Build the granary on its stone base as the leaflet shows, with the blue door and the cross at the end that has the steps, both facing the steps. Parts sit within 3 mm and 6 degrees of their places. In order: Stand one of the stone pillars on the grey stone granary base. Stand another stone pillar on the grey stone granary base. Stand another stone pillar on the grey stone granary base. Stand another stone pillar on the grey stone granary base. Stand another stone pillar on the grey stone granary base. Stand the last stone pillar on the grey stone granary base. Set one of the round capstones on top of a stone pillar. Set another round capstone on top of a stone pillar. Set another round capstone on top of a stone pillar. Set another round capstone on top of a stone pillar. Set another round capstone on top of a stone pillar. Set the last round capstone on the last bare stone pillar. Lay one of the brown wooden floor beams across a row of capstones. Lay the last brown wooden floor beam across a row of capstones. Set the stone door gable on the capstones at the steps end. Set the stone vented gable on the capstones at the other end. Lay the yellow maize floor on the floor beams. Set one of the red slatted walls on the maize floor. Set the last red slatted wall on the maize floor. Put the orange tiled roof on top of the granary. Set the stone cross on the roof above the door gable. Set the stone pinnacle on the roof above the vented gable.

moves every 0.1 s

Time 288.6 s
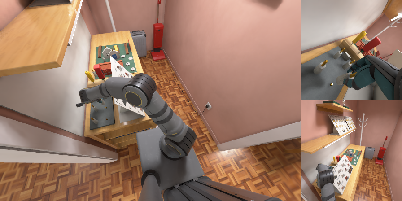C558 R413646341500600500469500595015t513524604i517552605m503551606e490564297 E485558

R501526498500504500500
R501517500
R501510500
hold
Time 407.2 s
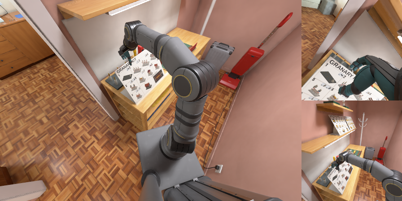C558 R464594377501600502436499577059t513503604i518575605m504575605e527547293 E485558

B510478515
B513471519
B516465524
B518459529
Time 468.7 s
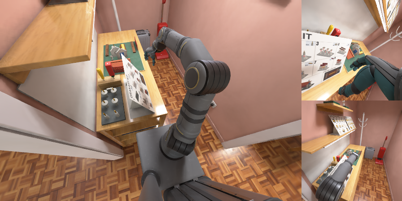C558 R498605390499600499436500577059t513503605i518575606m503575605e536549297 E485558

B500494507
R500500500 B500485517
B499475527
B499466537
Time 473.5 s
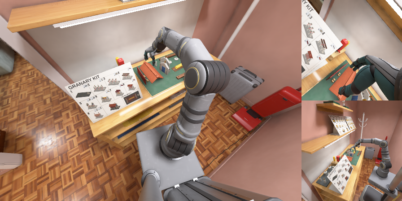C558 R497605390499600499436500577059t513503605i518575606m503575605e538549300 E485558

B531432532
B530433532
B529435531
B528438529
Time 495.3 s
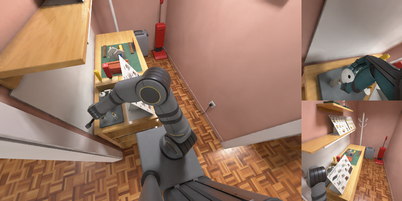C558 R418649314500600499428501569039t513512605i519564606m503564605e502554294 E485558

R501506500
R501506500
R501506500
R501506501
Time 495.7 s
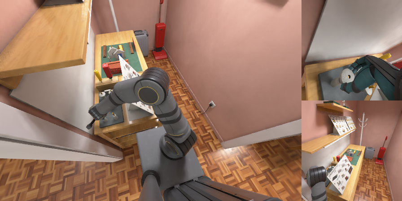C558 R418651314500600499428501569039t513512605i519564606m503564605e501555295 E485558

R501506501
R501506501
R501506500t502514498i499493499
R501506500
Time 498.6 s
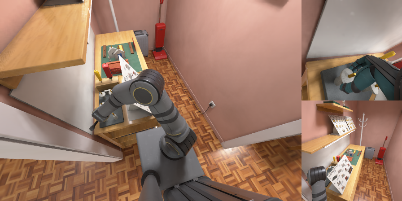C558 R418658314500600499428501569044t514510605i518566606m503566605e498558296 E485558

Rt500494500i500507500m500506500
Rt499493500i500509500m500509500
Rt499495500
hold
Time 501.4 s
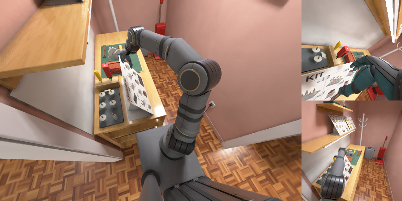C559 R464599376500600499428501569059t513503605i518575606m503575605e532549298 E485558

hold
hold
hold
B500497503
B499490511
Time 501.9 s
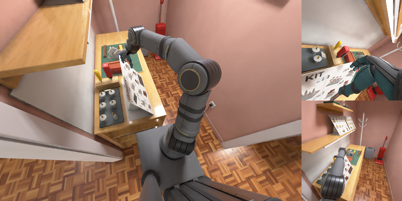C558 R464600377500600499428501569059t513503605i518575606m503575605e532549298 E485558

B498481521
B498471532
B498461542
B497453552
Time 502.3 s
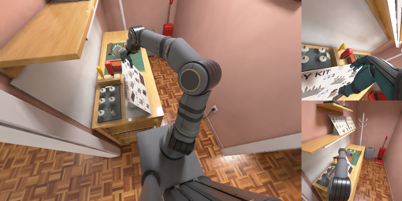C558 R464600377500600499428501569059t513503605i518575606m503575605e531549298 E485558

B497446560
B497439567
B498434573
B498431577
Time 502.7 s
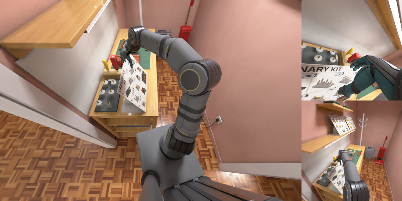C558 R464599377500600499428500569059t513503605i518575606m503575605e532549299 E485558

B498429579
B497428579
B498429578
B498431576
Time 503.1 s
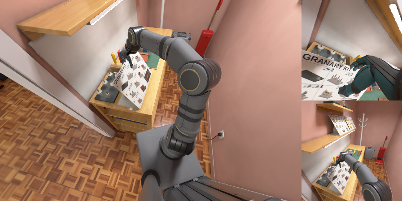C558 R464599377500600499428500569059t513503605i518575606m503575605e532549299 E485558

B498435572
B497440566
B497447559
R499500501 B497455550
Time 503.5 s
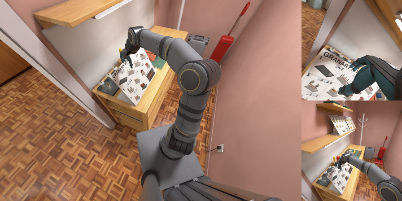C558 R464599377500600499428500569059t513503605i518575606m503575605e530549298 E485558

B498463541
B498472531
B499482520
B499492509
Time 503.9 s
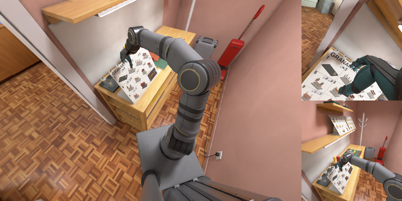C558 R464599377500600499428500569059t513503605i518575606m503575605e531549298 E485558

B501496503
B503494503
B505489506
B508483509
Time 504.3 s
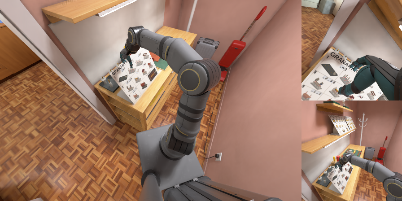C558 R464600377500600499428500569059t513503605i518575606m503575605e532549298 E485558

B511478512
B513473515
B515469518
B517464521
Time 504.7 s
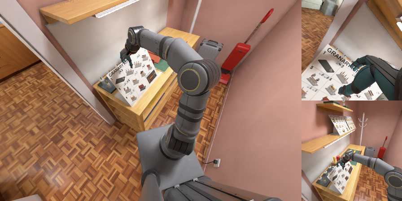C558 R464599377500600499428500569059t513503605i518575606m503575605e532549299 E485558

B519460523
B522455526
B524452528
B526448530
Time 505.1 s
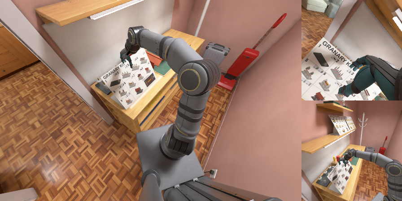C558 R464599377500600499428500569059t513503605i518575606m503575605e532549298 E485558

B527445532
B529442533
B530439535
B531437536
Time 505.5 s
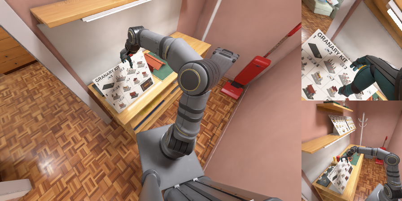C558 R464599377500600499428500569059t513503605i518575606m503575605e532549299 E485558

B532435538
B533433538
B534432539
B535431540
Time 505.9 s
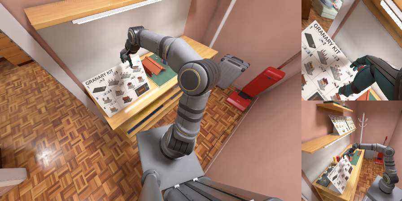C558 R464599377500600499428500569059t513503605i518575606m503575605e532549298 E485558

B535431540
B535431540
B535431540
B535432539
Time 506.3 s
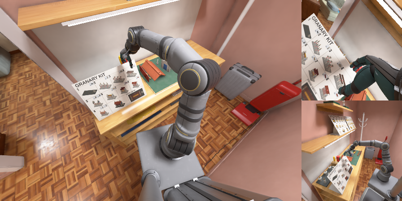C558 R464599377500600499428500569059t513503605i518575606m503575605e529549296 E485558

B534433539
B533434538
B532436537
B531438536
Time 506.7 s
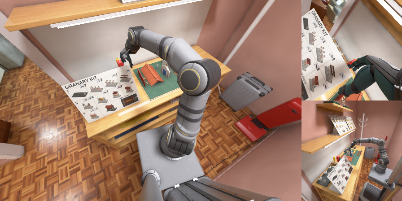C558 R464600377500600499428500569059t513503605i518575606m503575605e529549296 E485558

B529440534
B528443532
B526447531
B525450529
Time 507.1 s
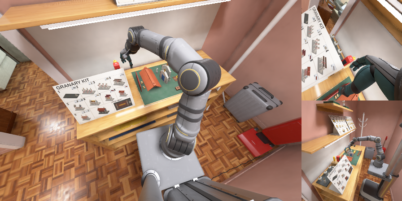C559 R464600376500600499428500569059t513503605i518575606m503575605e531549298 E485558

B523453527
B521457524
B518462522
B516467519
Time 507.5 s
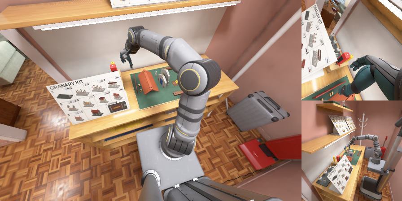C559 R464600376500600499428500569059t513503605i518575606m503575605e530549297 E485558

B514471517
B512475514
B509480511
B507486508
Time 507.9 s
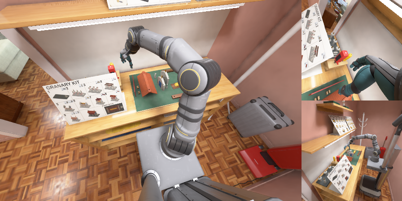C559 R464600376500600499428500569059t513503605i518575606m503575605e531549297 E485558

B504491506
hold
hold
hold
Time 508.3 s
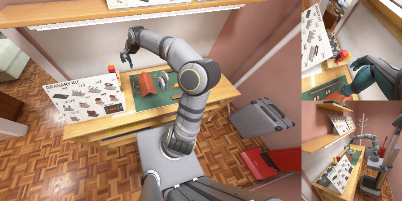C558 R464600377500600499428500569059t513503605i518575606m503575605e532549298 E485558

hold
hold
R513507506500502500500m500498500
R525514513500505500500t500503500i499497500m500497500
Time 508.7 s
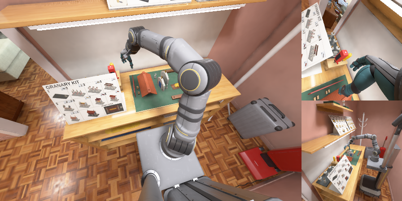C558 R465600377500600499428500570059t513503605i518575606m503574605e532549298 E485558

R540523520501508501500
R549529525501510501500
R555533527501512501500t500502500i500500499m500498500
R558534528501514501500t500500499m500499500
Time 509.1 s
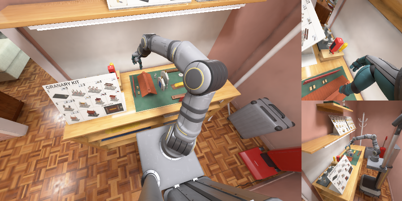C558 R478608384499600500435499576054t513506605i517573606m503572605e536550298 E485558

R559534529501515501500t500501500i501500500
R559534529502516500500t500507499i500495500m500498499
R559535529502517500500t499500500i500499500m500501500
R559535529502518500500m500501500
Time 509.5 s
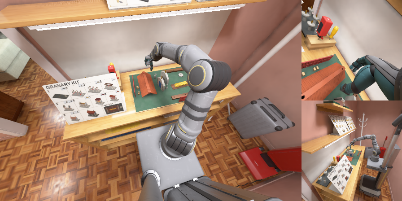C558 R496619393498600502449498586048t513510604i518570605m503571605e540551301 E485558

R559535529502519501500t500497500
R559534529502519500500
R558535528502519500500
R558535528502519500500
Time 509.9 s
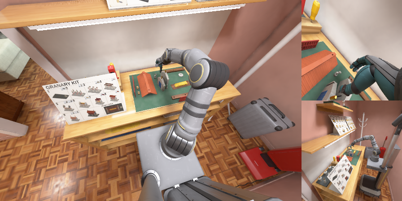C558 R515630402498600504468496595052t513507604i518572605m503572605e543555306 E485558

R558534529502518500500
R559533529503518500500
R559531530503518499500
R560530530503518499500
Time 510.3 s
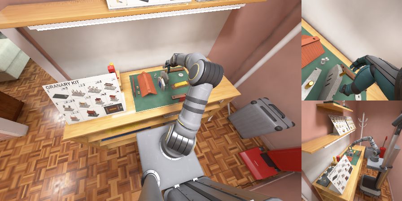C559 R536642413499600507490493599052t513507604i518572605m503572605e546561313 E485558

R561528530502518499500
R561527531502517499500
R561526531502516499500
R560526530502514499500
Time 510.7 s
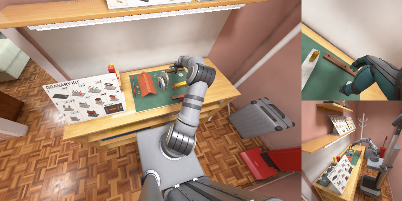C559 R555651423501600508508492599053t513507604i518572605m503572605e548571321 E485558

R556526528502513500500
R550527524502511500500
R537527518502508499500
R524526512502506499500
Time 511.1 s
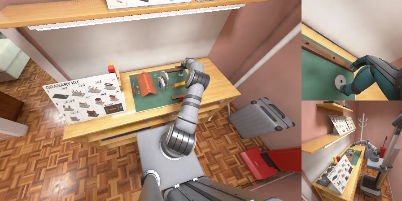C559 R570660430502600509519490598053t513507604i518572605m503572605e552585327 E485558

R512521507
R505515504
R502509502
R501505501
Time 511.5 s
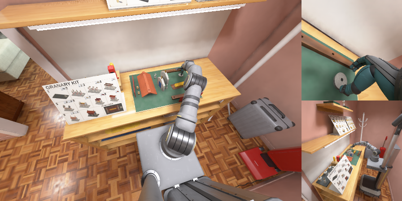C559 R572664431503599510521489597053t513507604i518572605m503572605e552591329 E485558

R500503500500500500500
hold
hold
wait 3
R499499499
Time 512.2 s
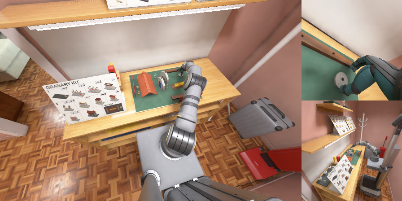C559 R572665431503599510521489597053t513507604i518572605m503572605e552592329 E485558

hold
hold
hold
hold
R500508501
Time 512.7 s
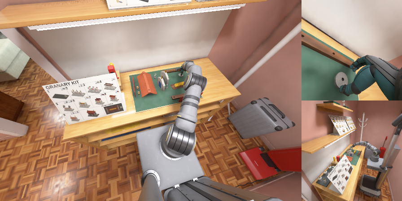C559 R572665431503599510521489597053t513507604i518572605m503572605e552591329 E485558

R501515501
R501520501
R500519500
R500513500
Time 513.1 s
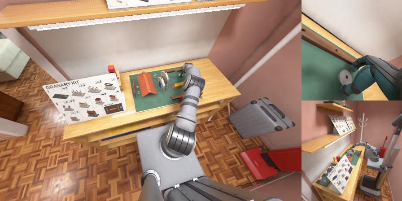C559 R572670431503599510521489597053t513507604i518572605m503572605e552595330 E485558

hold
hold
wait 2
Rt500506500i500494500m500495500
hold
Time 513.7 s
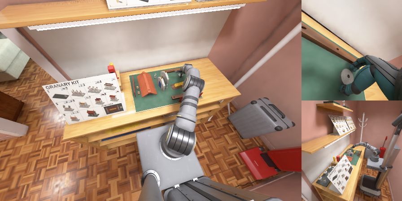C559 R572672431503599510521489597052t513507604i518572605m503572605e552596331 E485558

Rm500495500
Rt500504500i500495500m500495500
Rt500504500i500495500m500495500
Rt500504500i500495500m500495500
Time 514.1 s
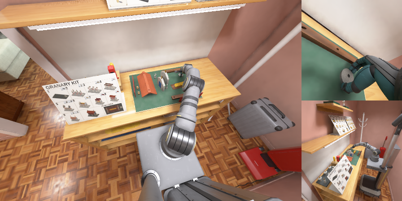C559 R572672431503599510521489597039t513513604i518564605m503565605e552596331 E485558

Rt500499500i500498500m500495500
Rt500502500m500499500
Rt500507499i500497500m500498499
Rt500509499
R500495500i500496499m500497499
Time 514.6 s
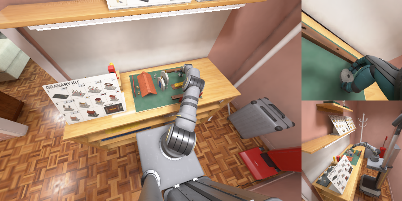C559 R572672431503599510521489597036t513514604i518562605m503563606e552596331 E485558

R500484500
R499470500500501500500i500496499m501496499
R497455499500503500500t500505500i500497500m500497500
R492445497500506500500t500505499i500496500m500497500
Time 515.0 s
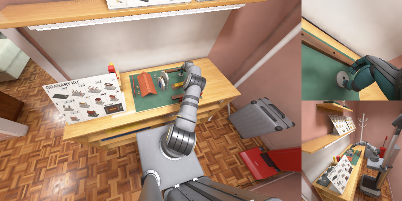C559 R572667431503599510522489597026t513521604i518558604m504560605e551591329 E485558

R489448496500506500500t500501501i500498501m500497501e488463490
R490464496t500502501i500498501m500496501
Ri500497501m500496500
R498494499499501500500t500503500i500495500m500494500
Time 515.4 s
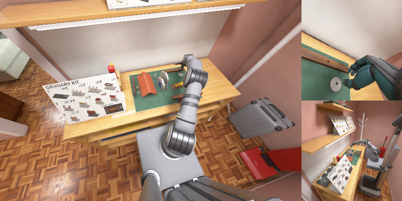C559 R569652430503599511527489596020t513523605i518555605m503556606e548582327 E485558

Rt500505500i500494500m500494500
Rt500505500i500494500m500495500
Rt500504500i500495500m500494500
Rt500505500i500494500m500494500
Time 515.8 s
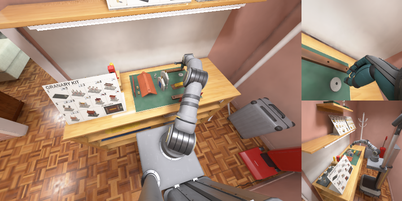C559 R569651430503599510528490596008t513528605i518548606m503549606e548582327 E485558

Rt499505500i500494500m500494500
Rt499505500i500494500m500494500
R501503501499501500500t500495500i500507500m500507500
R503510503498505501500t500488500i500514500m500515500
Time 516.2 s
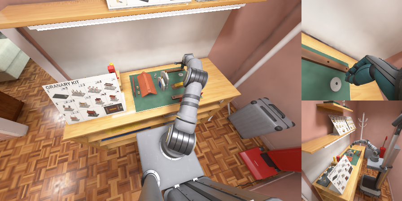C559 R569651430503599510528490595000t512532605i518544606m503544606e548582327 E485558

R506518505496509502500t500483500i500519500m500519500
R508525507494512503500t500481500i500520500m500518500
R507527507494513503500t500481500i500520500m500518500
R505527505494512502500i500514499m500514499
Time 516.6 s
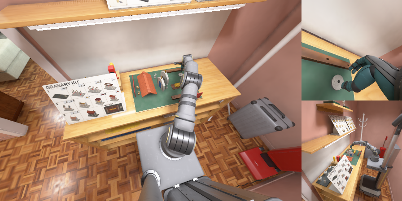C559 R571658432501600504538496592042t513512605i518567606m503567606e547591331 E485558

R503523503496509501500i500508499
R501519501
R501513501m500501500
hold
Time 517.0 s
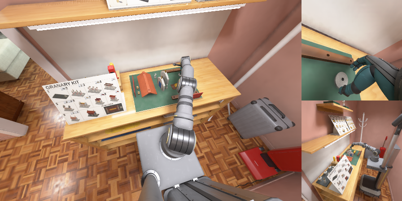C559 R572665432500600500545500589058t513504605i518575605m503575605e545600333 E485558

R500504500
hold
R500501500
hold
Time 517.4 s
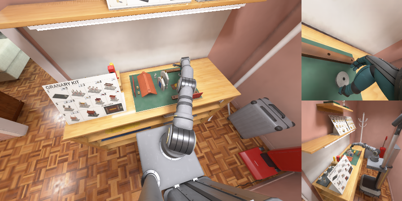C559 R572666432500600500546500589059t513504605i518575605m503575605e545601333 E485558

hold
hold
R501508500500500501500
R502516499
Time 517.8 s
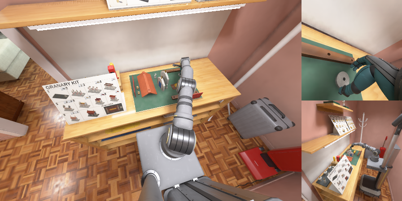C559 R572666433500600500545500589059t513504605i518575605m503575605e545602333 E485558

R502521499
R501519500
R500513500500501500500
hold
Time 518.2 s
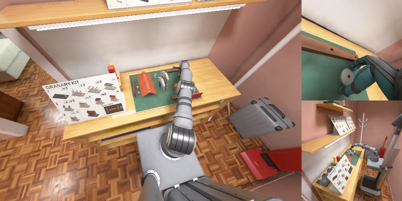C559 R572673432499600500546500589059t513504605i518575605m503575605e546607334 E485558

R500502500
hold
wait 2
Rt500503500i500494500m500495500
hold
